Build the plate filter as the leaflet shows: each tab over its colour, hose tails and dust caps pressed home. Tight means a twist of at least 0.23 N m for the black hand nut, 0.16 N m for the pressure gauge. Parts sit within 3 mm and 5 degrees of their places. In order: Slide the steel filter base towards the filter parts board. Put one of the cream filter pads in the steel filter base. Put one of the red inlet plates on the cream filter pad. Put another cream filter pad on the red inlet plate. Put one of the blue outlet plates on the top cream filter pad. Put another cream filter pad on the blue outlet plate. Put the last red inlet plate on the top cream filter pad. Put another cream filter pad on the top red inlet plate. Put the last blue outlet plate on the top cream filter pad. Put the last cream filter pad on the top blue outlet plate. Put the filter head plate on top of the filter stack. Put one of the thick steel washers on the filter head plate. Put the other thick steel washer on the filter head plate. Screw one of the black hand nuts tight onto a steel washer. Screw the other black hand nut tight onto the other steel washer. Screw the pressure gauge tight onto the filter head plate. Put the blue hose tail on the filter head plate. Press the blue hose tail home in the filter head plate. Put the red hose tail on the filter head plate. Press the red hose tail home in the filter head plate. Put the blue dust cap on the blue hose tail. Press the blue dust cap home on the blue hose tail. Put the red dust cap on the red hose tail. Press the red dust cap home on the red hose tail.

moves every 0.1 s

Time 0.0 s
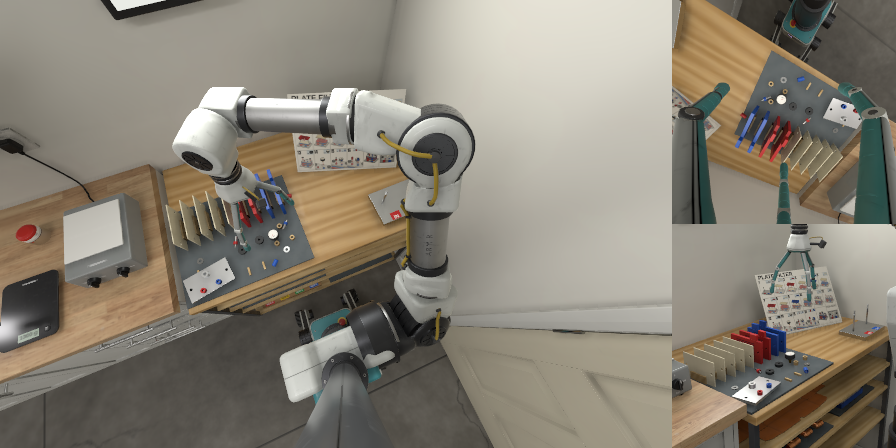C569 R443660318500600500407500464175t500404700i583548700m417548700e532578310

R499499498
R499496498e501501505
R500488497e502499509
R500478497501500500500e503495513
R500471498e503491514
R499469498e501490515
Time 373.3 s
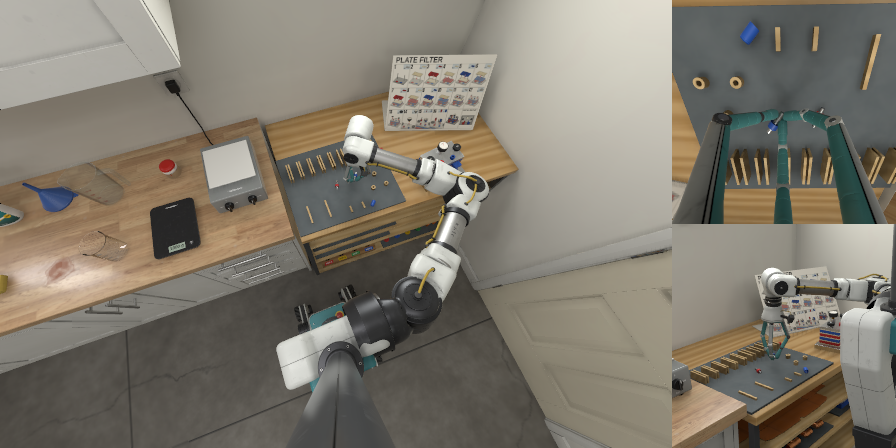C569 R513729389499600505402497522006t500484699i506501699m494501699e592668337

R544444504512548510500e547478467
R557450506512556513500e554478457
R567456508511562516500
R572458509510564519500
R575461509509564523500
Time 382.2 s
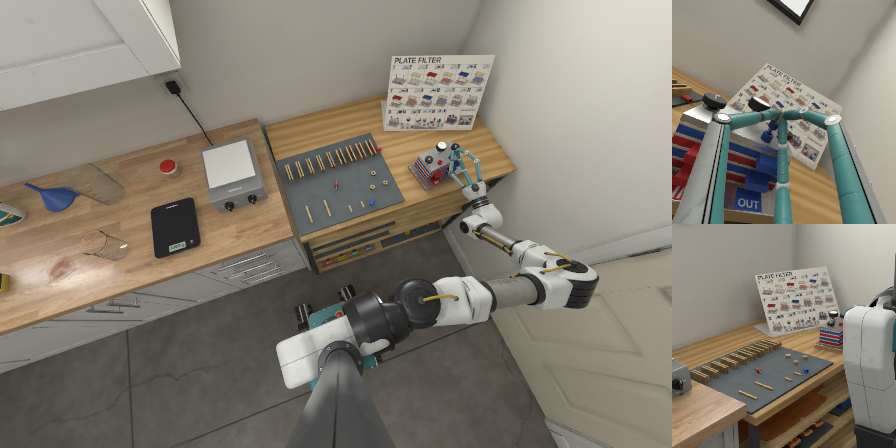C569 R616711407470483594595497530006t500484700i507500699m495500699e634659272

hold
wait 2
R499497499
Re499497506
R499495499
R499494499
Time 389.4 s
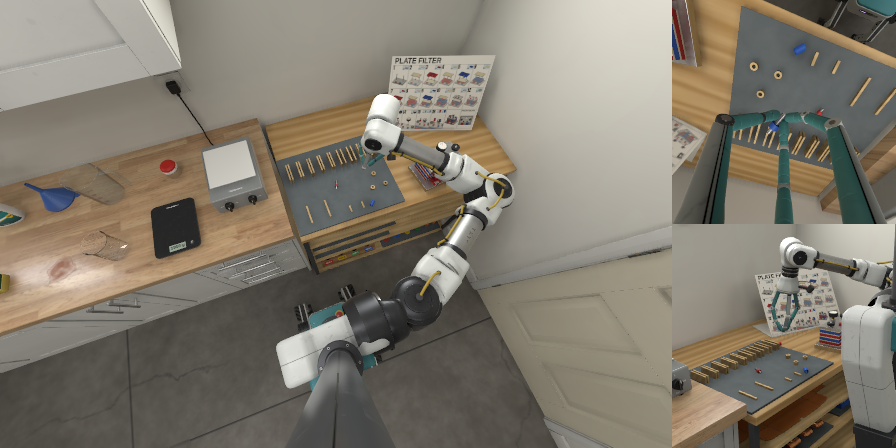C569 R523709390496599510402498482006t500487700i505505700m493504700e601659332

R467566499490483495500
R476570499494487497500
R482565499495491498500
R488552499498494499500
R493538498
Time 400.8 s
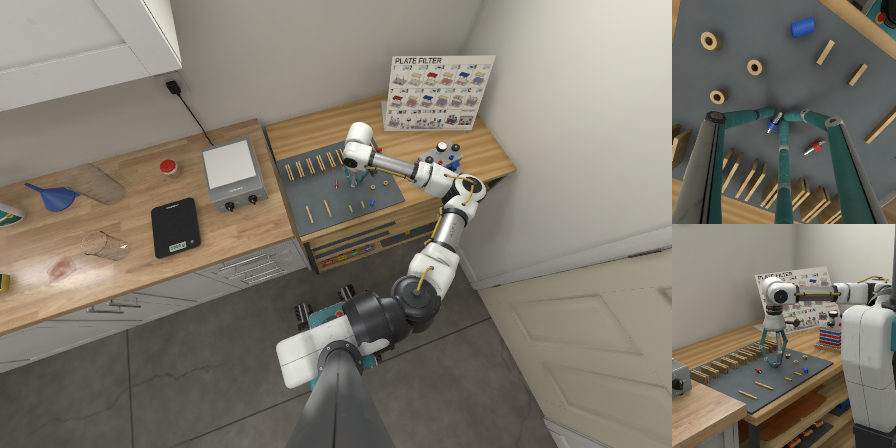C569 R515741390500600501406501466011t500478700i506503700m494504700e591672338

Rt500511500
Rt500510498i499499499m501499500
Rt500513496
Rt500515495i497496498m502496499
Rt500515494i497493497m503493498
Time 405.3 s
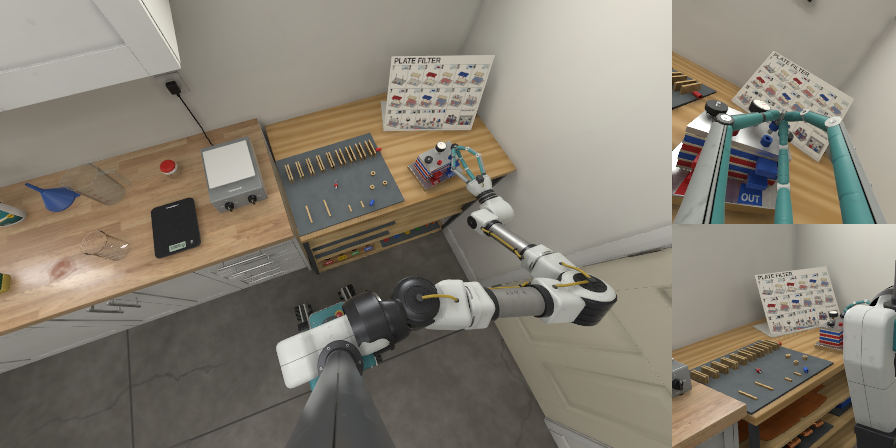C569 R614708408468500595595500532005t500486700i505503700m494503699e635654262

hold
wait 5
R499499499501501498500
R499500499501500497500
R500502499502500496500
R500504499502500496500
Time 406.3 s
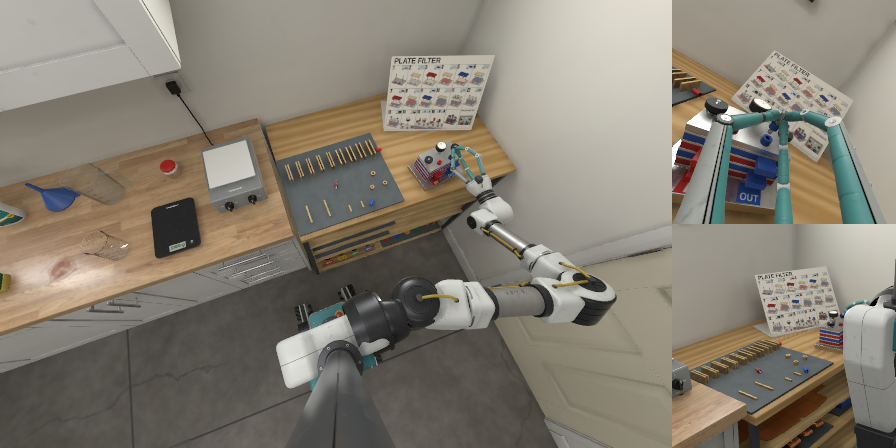C569 R615709408469500595595497531005t500486700i505503700m494503699e635654262

R500506499
R499506499
R499506499
R499506499500500499500
R499506499
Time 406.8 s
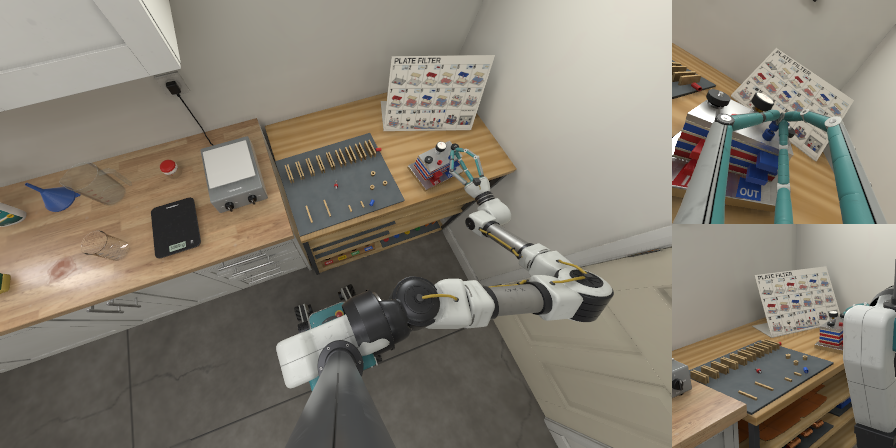C569 R615712408469500595595494531005t500486700i506503700m494503699e635655264

R499505499
R499503499
hold
hold
hold
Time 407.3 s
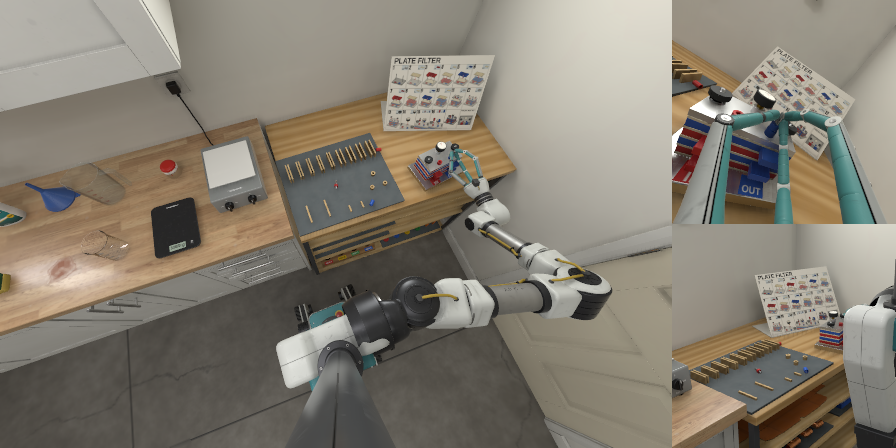C569 R615713408469500595595494531005t500486700i506503700m494503699e634655265

Rt500490499i499500500m500500501
Rt500492498m499500500
Rt500493498i499501500m499500500
Rt500492500
Rt500496501
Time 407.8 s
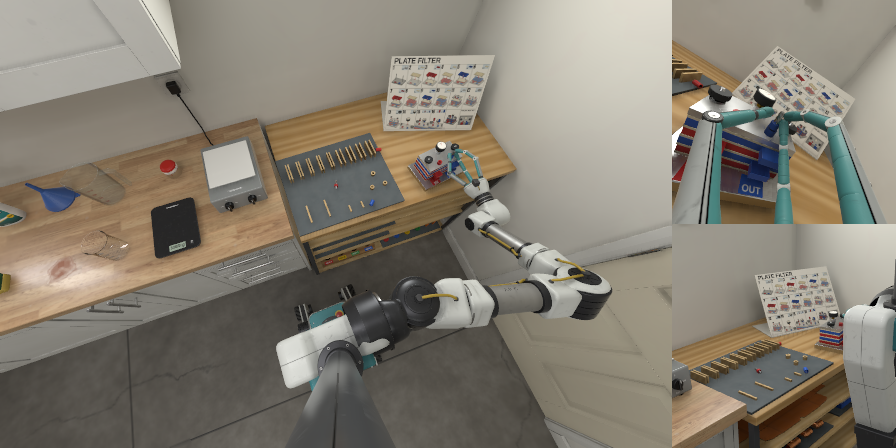C569 R615713408469500595595494531014t500474698i506504700m494503699e634655265

hold
Rt500502501i499499499m500499499
Ri499498499
Rm500498500
hold
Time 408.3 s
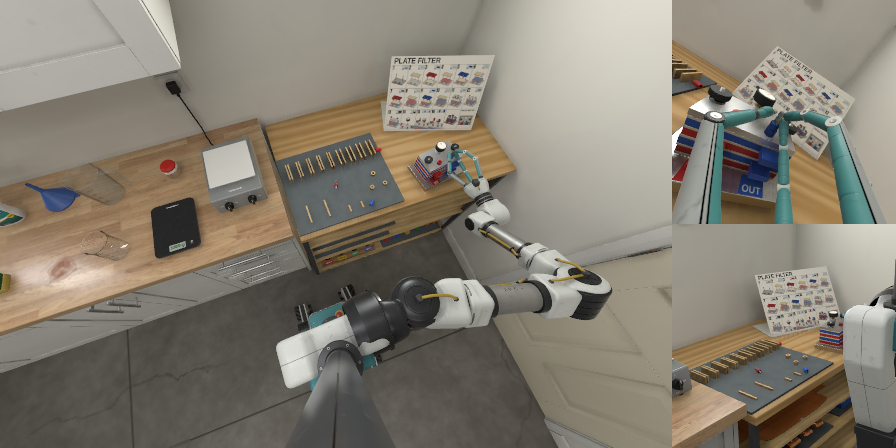C569 R615713408469500595595494531013t500475699i506503699m494503699e634655265

hold
hold
Ri499499500
R497498499
hold
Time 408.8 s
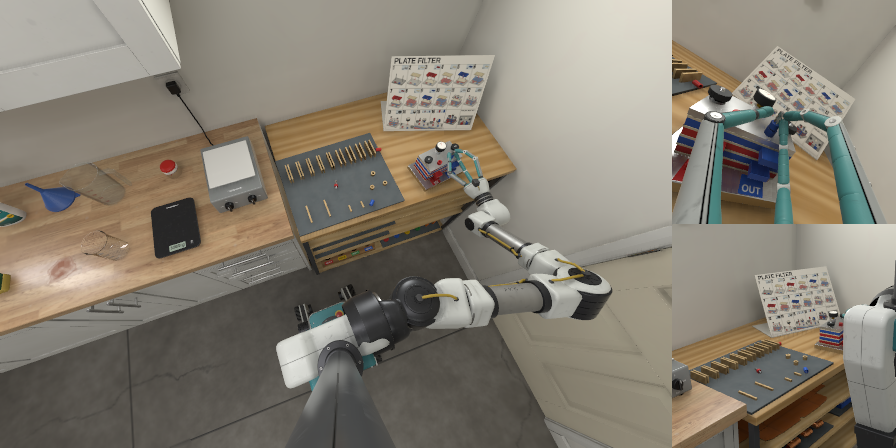C569 R615713408469500595595494531013t500475699i506503700m494503699e634655265

hold
hold
R499497499i500501500m500499500
R501495500i499500500m500499500
R502491500495500498500t500499500i501500500m499500500
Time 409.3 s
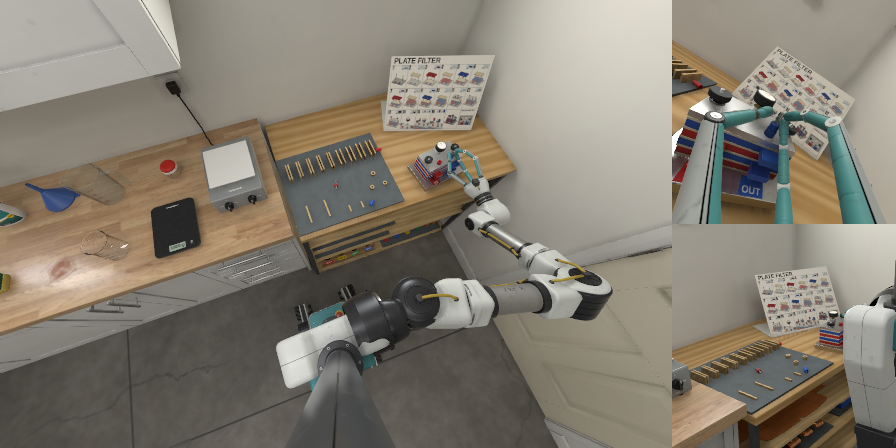C569 R615713408469500595595494531013t500475699i506503700m493503699e634655265

R502488501490500495500t500498500m499501500
R501486500483500492500t500496500i505503500m495504500
R500485500479500489500t500491500i514509500m485509500
R499486500478499488500t500489500i518511500m483510500
R500487500478499488500t500494500
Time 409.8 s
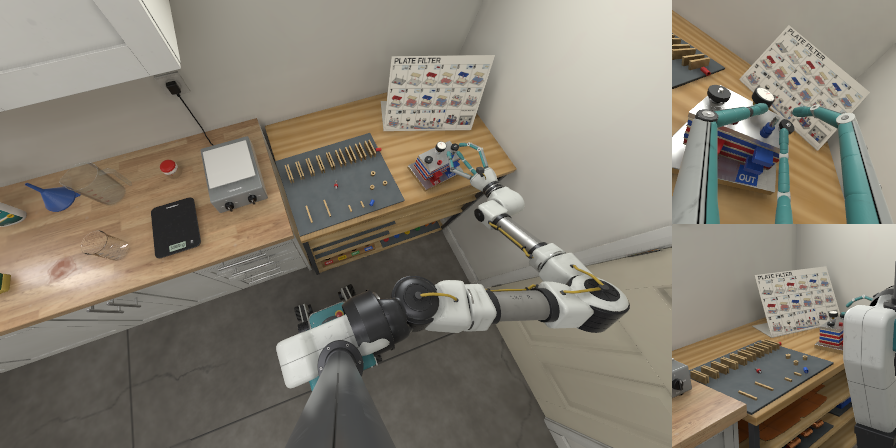C569 R615710408469525592594491534045t500464699i522513700m478513699e634649259

R499489500480499488500t500499500
R498492501482499488500t500503500
R496494501484498489500t500504500
R496495501485497490500t500504500
R495496501486497490500t500504500
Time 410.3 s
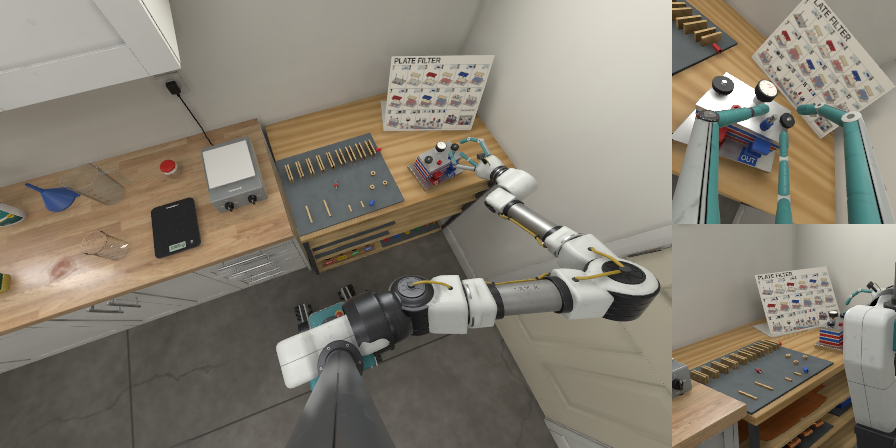C569 R616709408473550582591485538047t500468699i525515700m475514699e631631265

R495497502486496490500t500503500
R495497502486496490500
R495498502485495490500
R494498502485495490500e457449554
R494498502485495489500e455456554
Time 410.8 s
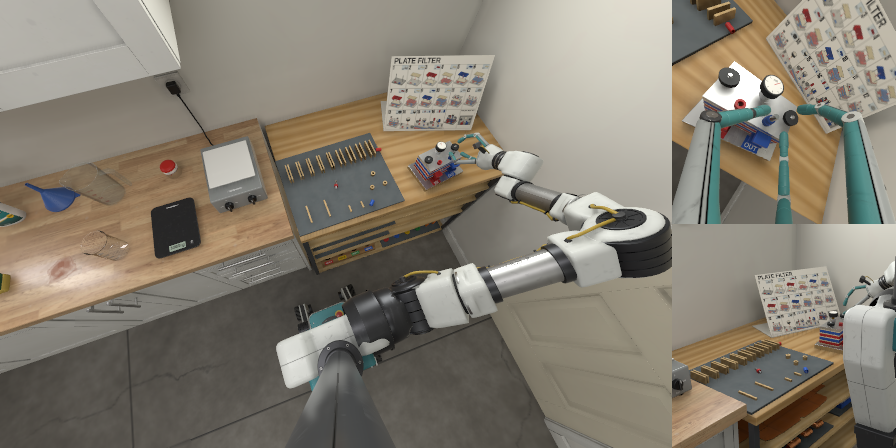C569 R615709408477568570587481546046t500470699i525515700m475514699e619607281

R494498503482493488500e447460559
R494497503479492486500e437464568
R494497505475490485500e429472575
R492499505470488483500e420485583
R492500506467487483500e417502587
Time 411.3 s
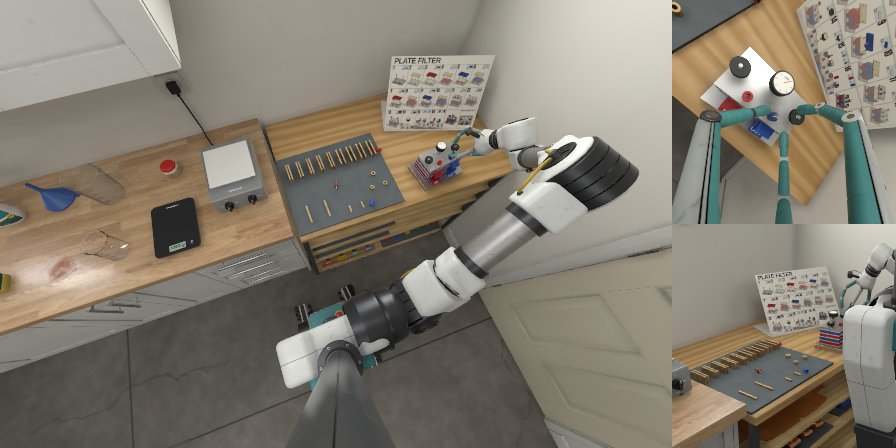C569 R614709409486589543576482562046t500470699i525515700m475514699e595592305

R492503506467486484500
R492506506469487486500e441534573
R494511504473489489500e462543559
R498514502479491492500e478544545
R500513500485494495500
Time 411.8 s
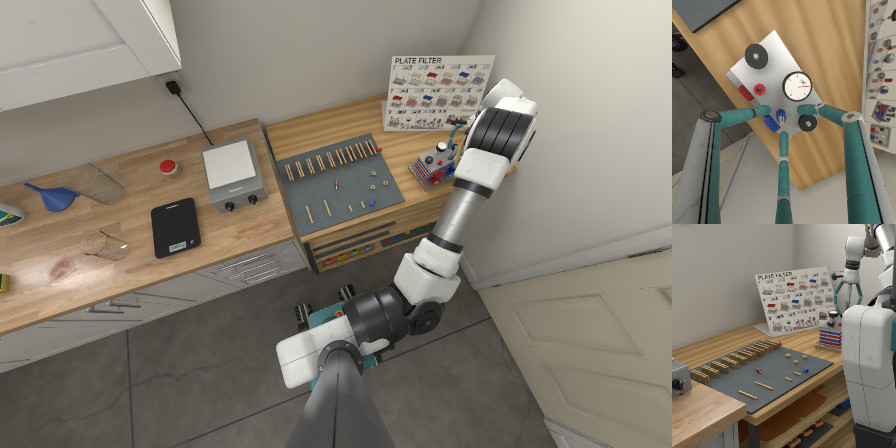C569 R614714408498600506563497577046t500470699i525515700m475514699e572600330

R500510499
R499505499496498499500
hold
hold
hold
hold
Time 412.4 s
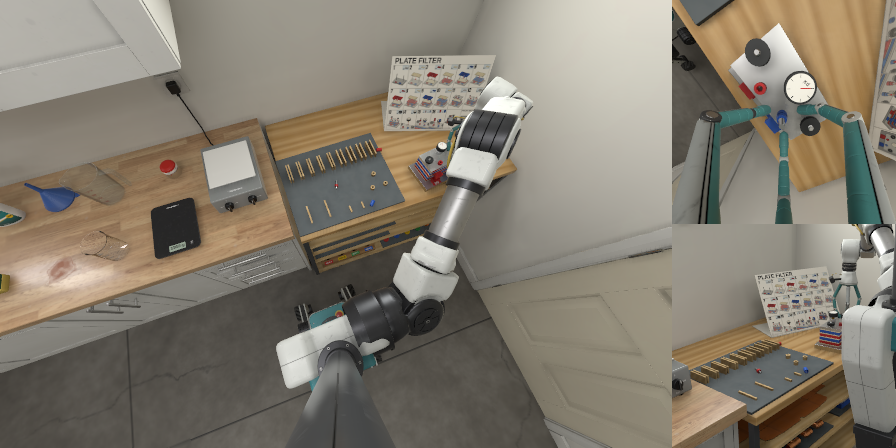C569 R614716408499600501561500579046t500470699i525515700m475514699e570605334

hold
Rt500501500i498499500m501500500
Rt500507500i494496500m506497500
Rt500512500i489494500m510494500
R500498497t500512500i489494500m510494500
Rt500512500i489494500m510494500
Rt500503499i495497498m504498499
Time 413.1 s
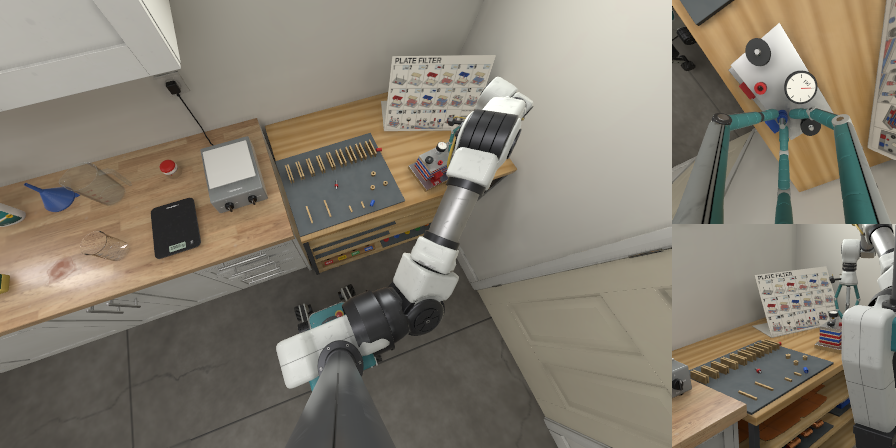C569 R614716408499600501561500579017t500485700i512507700m487508700e570605334

Rt500510496i487492494m513492495
Rt500519491i477486488m523487488
Rt500526489i470483484m530483484
Rt500521492i475485488m524485488
R499499499t500519493i478487489m520485490
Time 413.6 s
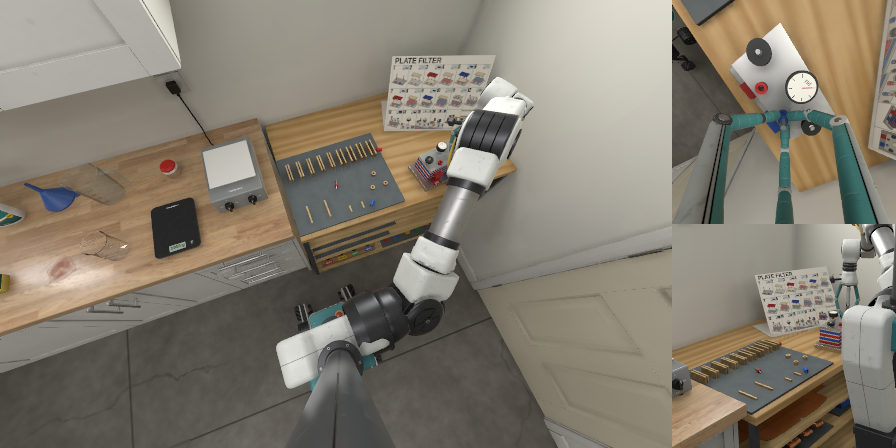C569 R614716407499600501561500579009t500488698i508505698m492507698e570605334

R499500499t500516495i481488492m517487492
R499502499i481488491
R500504499t500516494
R500505498i482489492
R500506498t500518494i480488491m519486491
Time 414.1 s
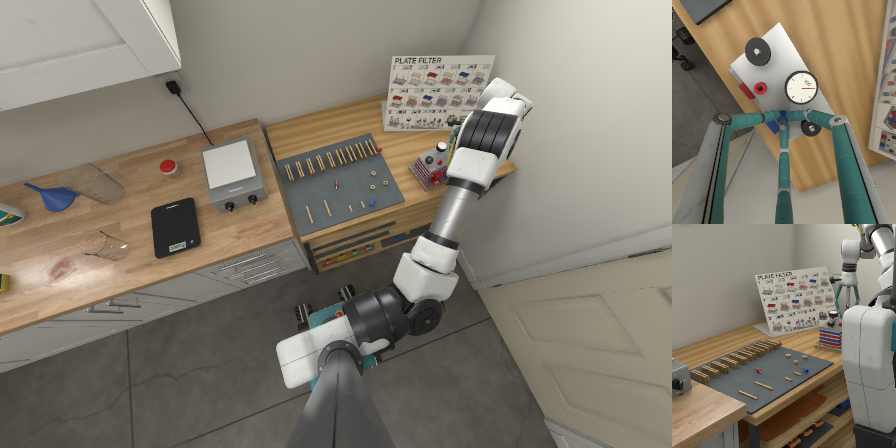C569 R614717408499600501561500579010t500487698i508505698m491506698e570606335

R500508498t500521492i477486489m522484489
R500509498t500523491i474484487m525482487
R500511498499500500500t500524490i473483486m527481485
R500513498
R500514498
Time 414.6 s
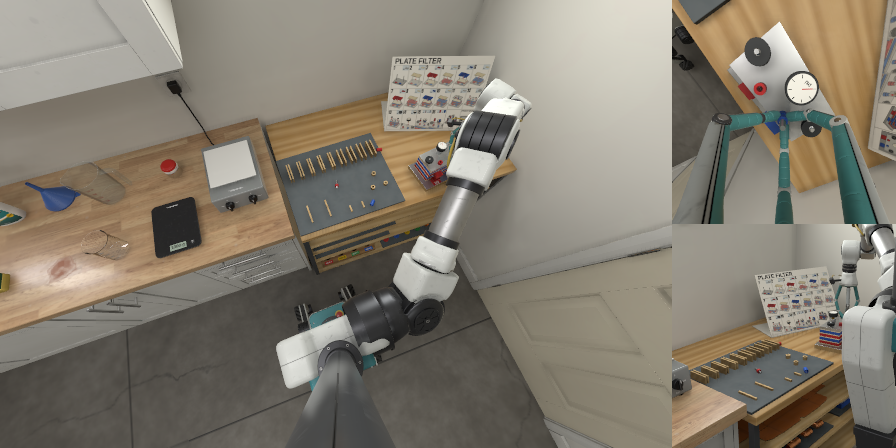C569 R615717409499600501561499579009t500487697i508505697m491506697e571607337

R500516498i472483485m528483486
R500518498
R500519498
R501520498
R501501501500500500500
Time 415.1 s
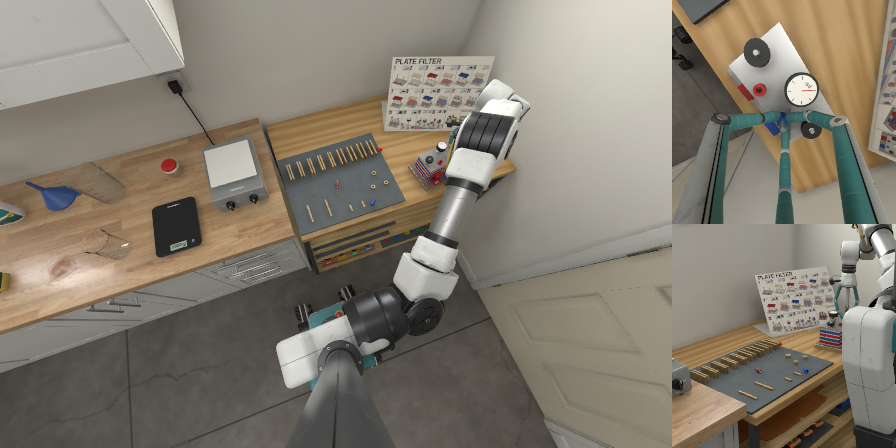C569 R615718411500600501561499579008t500488697i506505696m492507697e573608338

hold
hold
hold
Ri474485487m527484486
hold
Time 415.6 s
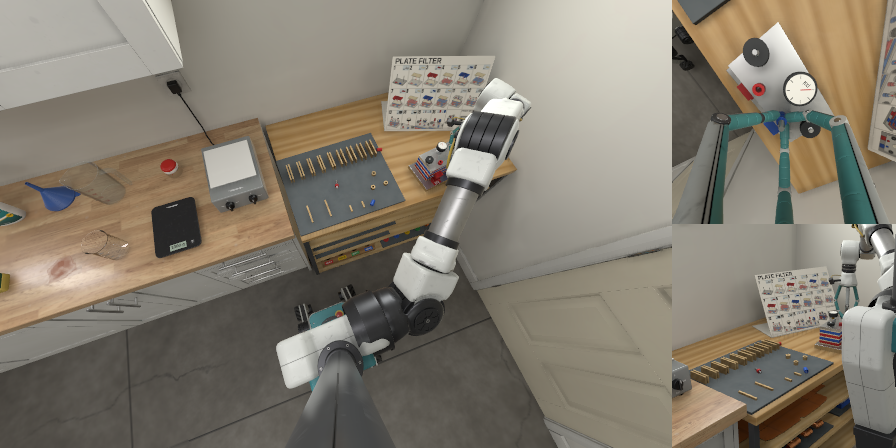C569 R615717409499600501561500579008t500486697i506504696m492506697e572607337

hold
R500499499
R500496499
R500495499
R500493499
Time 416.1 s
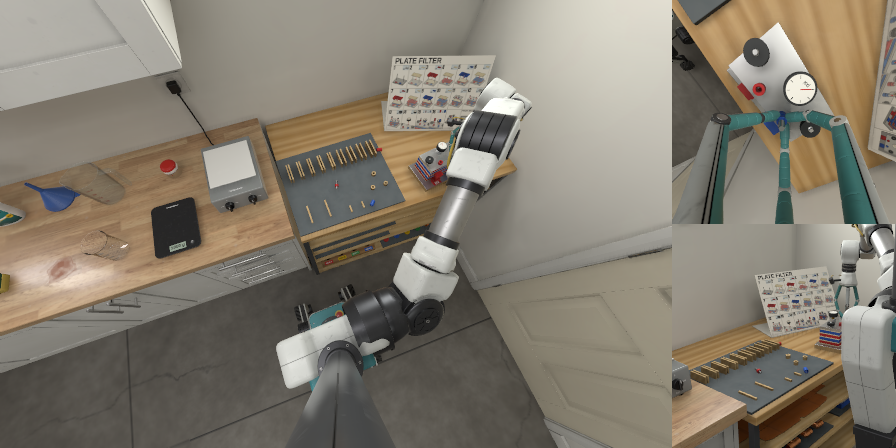C569 R615717408499600501561500579008t500486697i506504696m492506697e571606335

hold
hold
hold
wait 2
R500497499
R501497498500500500500
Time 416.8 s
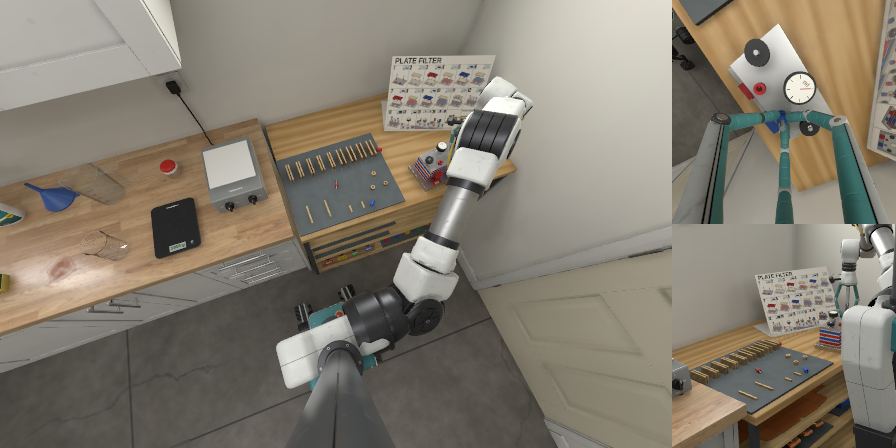C569 R614716408499600501561500579008t500487697i506505697m492507697e571605335

R501496497
hold
R501497496
hold
hold
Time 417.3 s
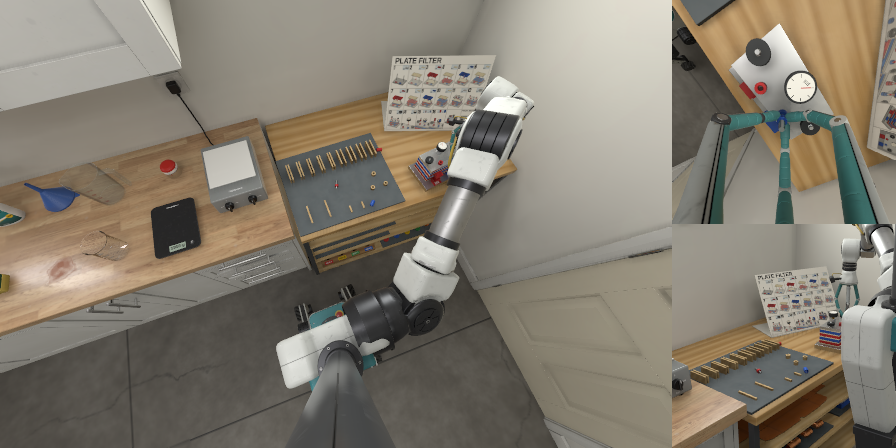C569 R615716408499600501561500579009t500487697i507505697m492507697e571605334

hold
R500499498499500499500
R500501498
R500504498
R500506497
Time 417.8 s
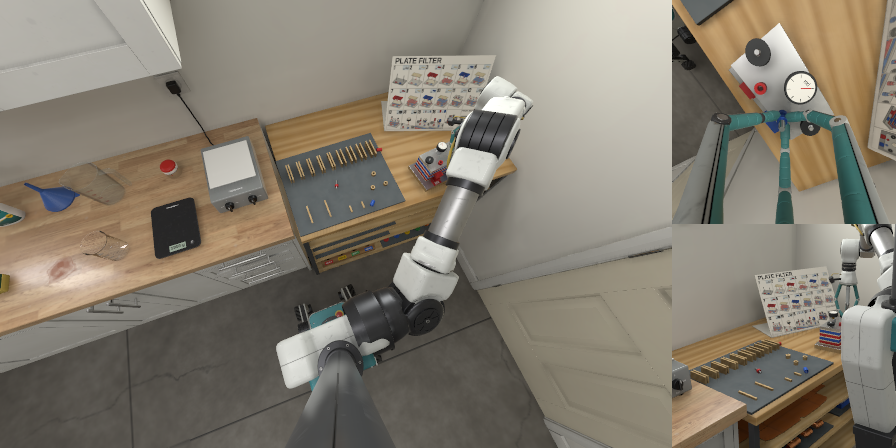C569 R615716408500600500561500579008t500487697i507505697m492507697e571606335

R500507497
R500507497
R500507497
R500508497
R500510497
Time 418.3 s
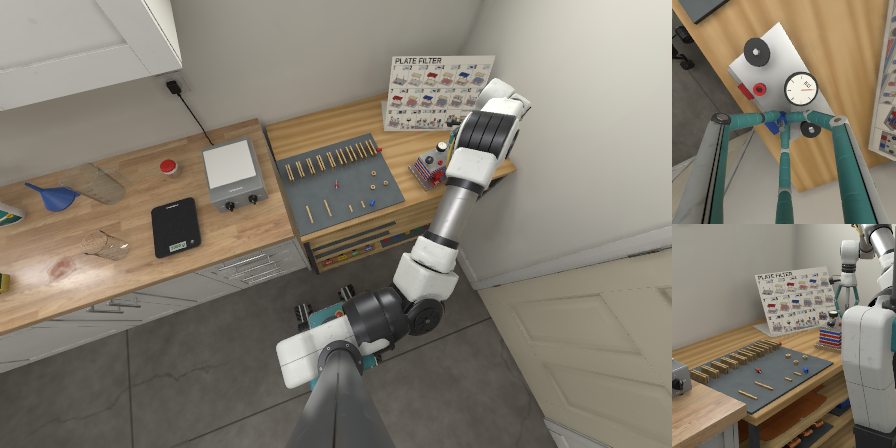C569 R615717409500600501561499579008t500487697i506505696m492507697e571606336

R500512497
R500513497
R501515497i474484487m527482486
R501517497
R501518497
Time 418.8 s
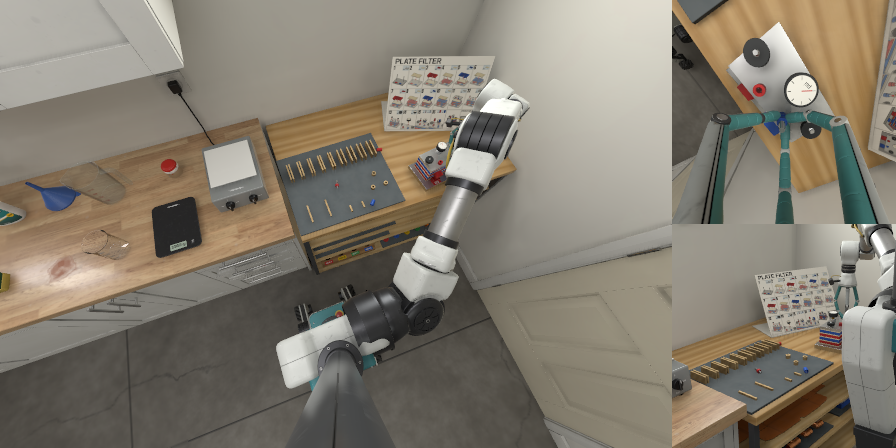C569 R615718410500600501561499579008t500487697i506505696m492507697e572607338

R501520497
R501522497
R501523497
R502525496
R507519494i477490490m514484491
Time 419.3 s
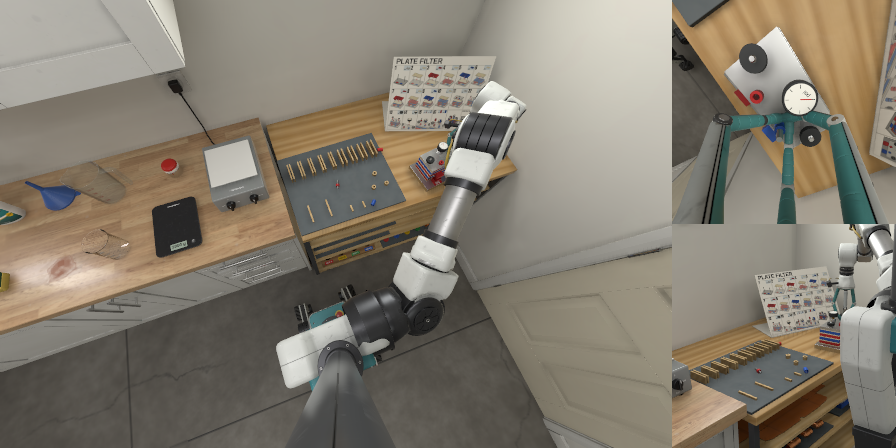C569 R615720410500600501561500579000t500493694i504499694m505506693e573609338

Rm514483491
hold
hold
R507516494
R506515495
R505512496
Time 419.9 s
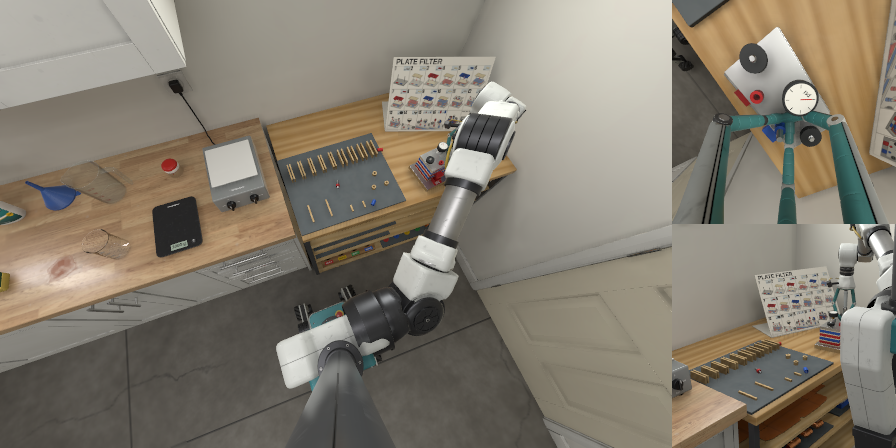C569 R615720411500600501561500579000t500493694i504499694m505507693e574610339

R503509497
R502506499e496503503
R502504500e496503503
R501503500i476490489
Rt500519494
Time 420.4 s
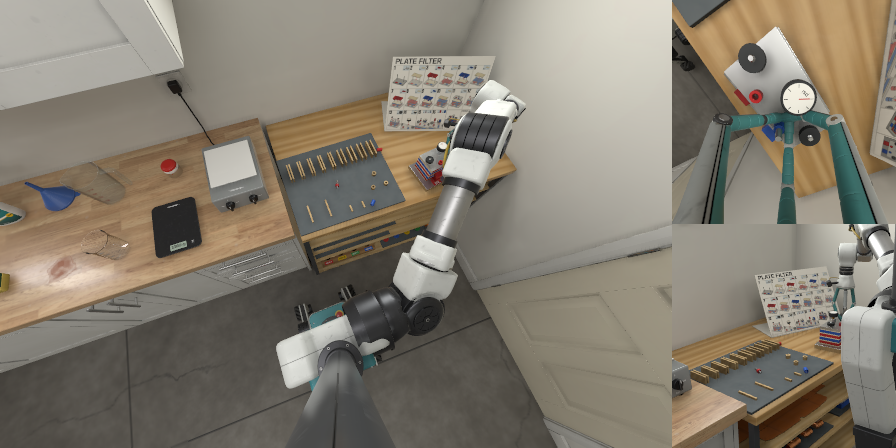C569 R614720411500600500561500579001t500492695i503498694m505506694e571610339

Rt500520493
R501504498t500492504i507509505m487498506
Rt500496504
hold
Rt500499503
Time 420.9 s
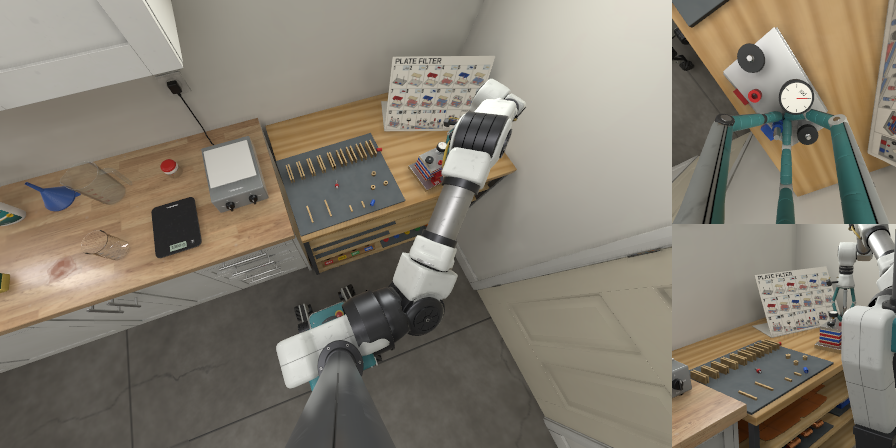C569 R613719411500600500561500579004t500490698i508503698m498506698e570609338

R500507497500500500500t500501502m494498502
Rt500504499i492497498m505492498
Rt500515494i479488491m517485491
R500499499t500522490i470483485m525480484
hold
Rm524483486
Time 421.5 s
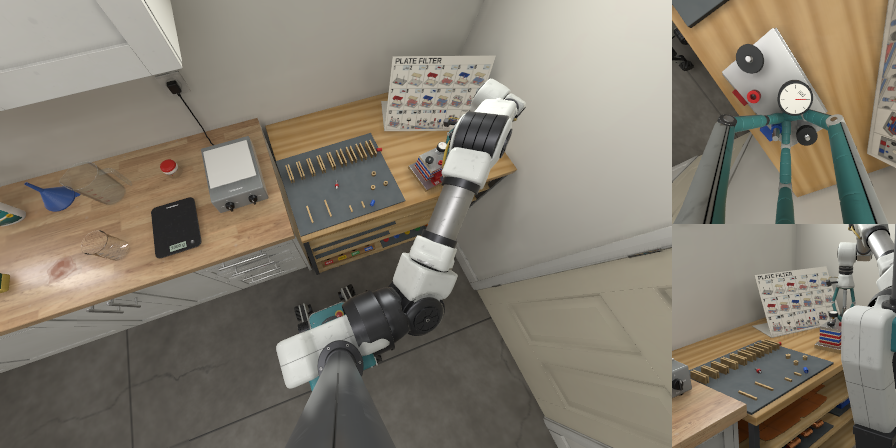C569 R613720410500600500561500579000t500495696i506499697m500504696e570609337

R500498497
hold
R499498498
hold
Rt500517492i473489487m521483487
Ri474489487m520483487
Rt500516492i475489487m519484487
Rt500508496i484495492m510489493
Rt500493501i501505499m491500500
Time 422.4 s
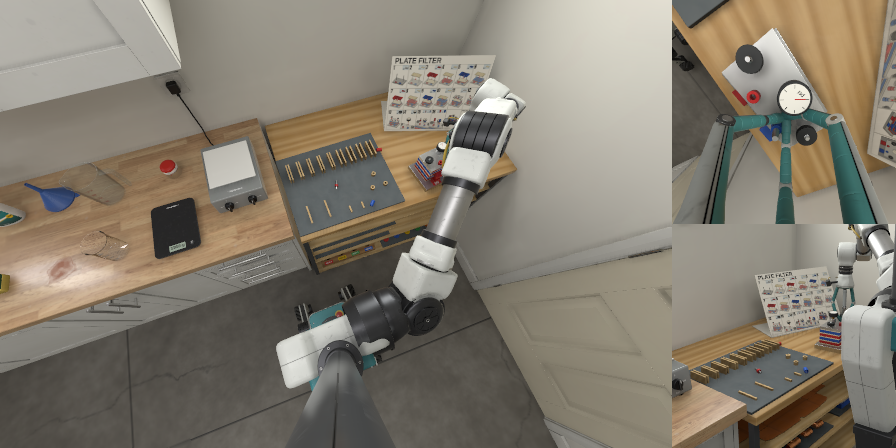C569 R612720410500600500561500579000t500494696i507498696m500503696e569608337

Rt500482503i514512503m478507503
R499498497t500483503i516512504m478508504
Ri512508503m482506504
Rt500497501m491503502
Ri503503501m497501501
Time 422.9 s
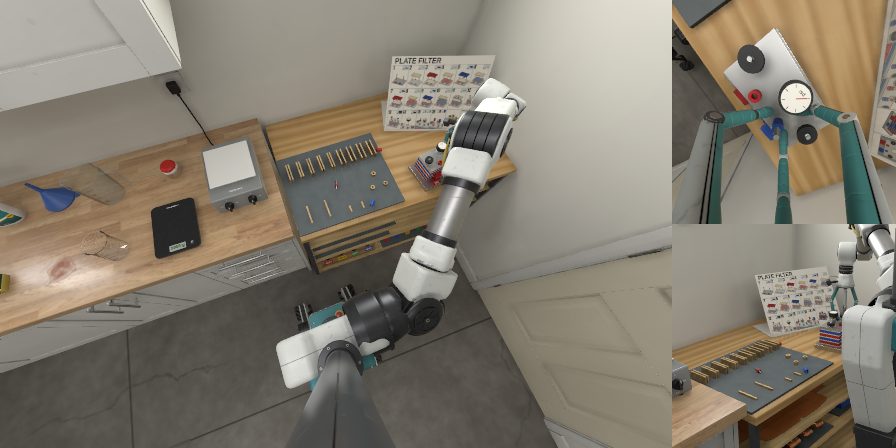C569 R612719410500600500561500579035t500476699i521510699m478511699e569608337

Rt500501501i501503501m499501501
Rt500501500m500501501
Rt500501499i498500499m502500499
Rt500508498i489494497m511495497
Rt500501500i499500500m502500500
Ri502501501m500501501
R500502496500499500500t500496502m497503502
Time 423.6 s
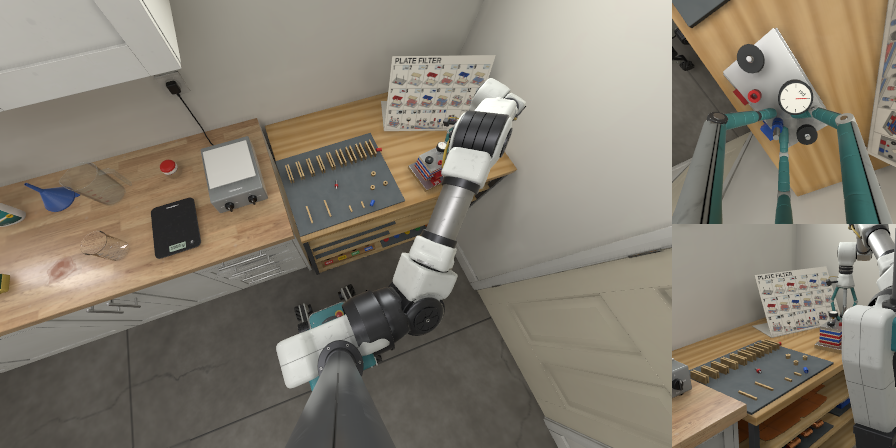C569 R612719410500600500561500579025t500480699i516509698m483510698e568608337

R502504494500498500500t500497501i503502501m497502501
R504501491500497500500i503502501m497502501
R506497490500495500500m496502501
R506492490499492500500t500497501
R505488492499490500500m497501501
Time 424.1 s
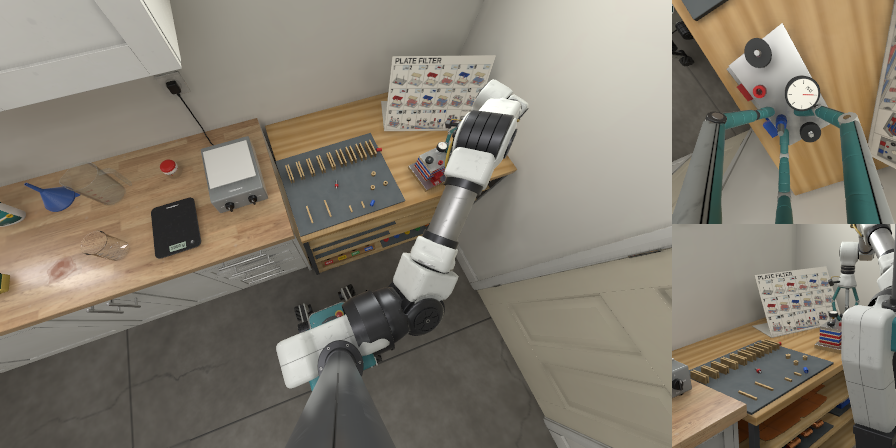C569 R614719408500600500557500582035t500476700i521512700m480512700e570606336

R502486494500490500500t500501500i499499500m499500500
R501488496500492500500m501499500
R500492496
hold
R499497498
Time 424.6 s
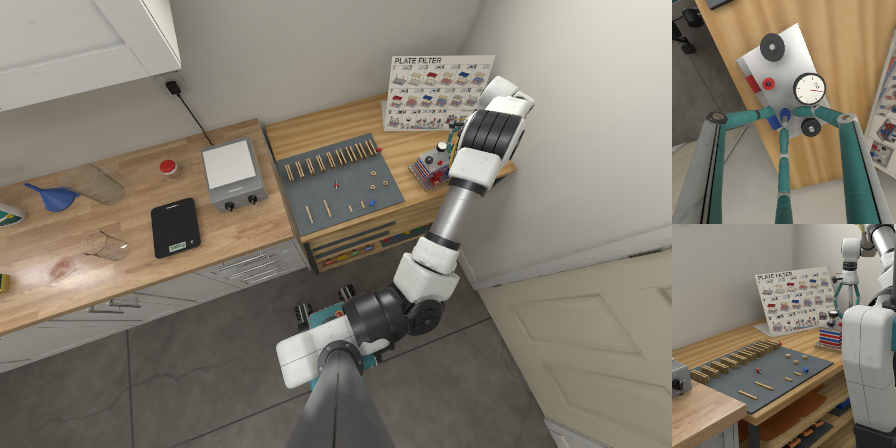C569 R615715407500600500549500587033t500477700i520511700m480512700e571604334

hold
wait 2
R499497499
R498496499
R498494500
R497492500
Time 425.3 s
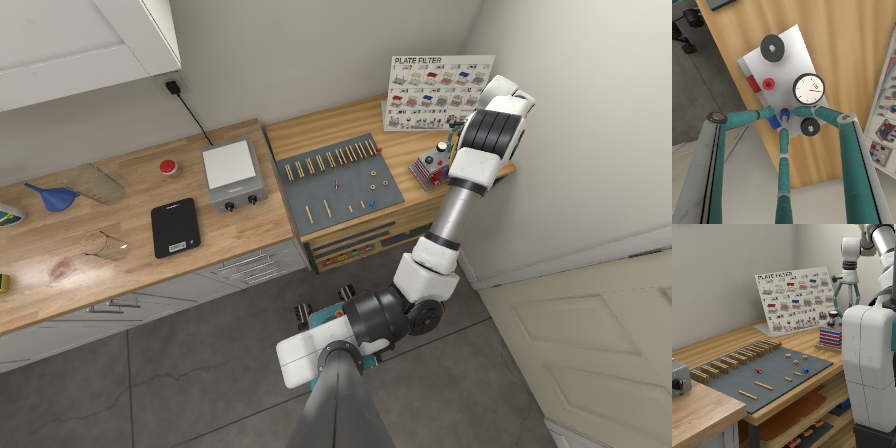C569 R614715407500600500549500587033t500477700i520511700m480512700e571604334

R498492500501500499500
R498493499
hold
hold
hold
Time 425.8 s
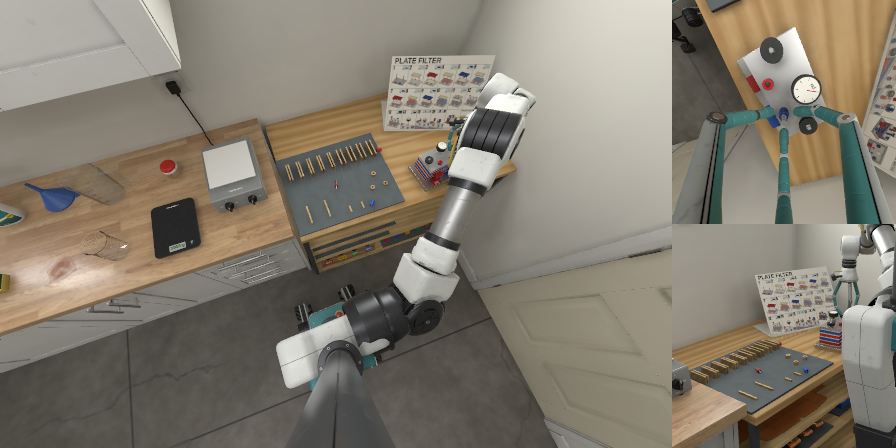C569 R614713407501600500549499587033t500477700i520511700m480512700e570603333

hold
Rt500506500i495497500m505497500
hold
Rt500506500i495497500m505497500
Rt500506500i495497500m505497500
Rt500506500i495497500m505497500
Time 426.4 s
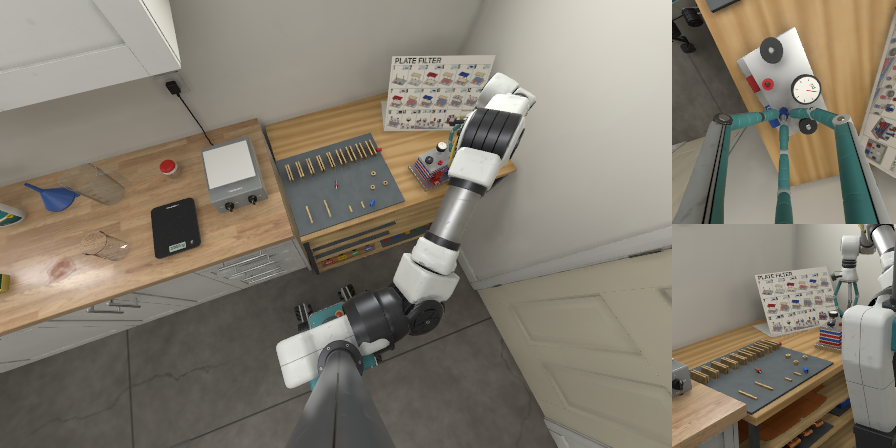C569 R614713407501600500549499587018t500485700i514508700m486508700e570603333

Rt500506500i495497500m505497500
Rt500506500i495497500m505497500
Rt500506500i495497500m505497500
Rt500503499i498499499m502498499
Rt500512495i486492493m515491493
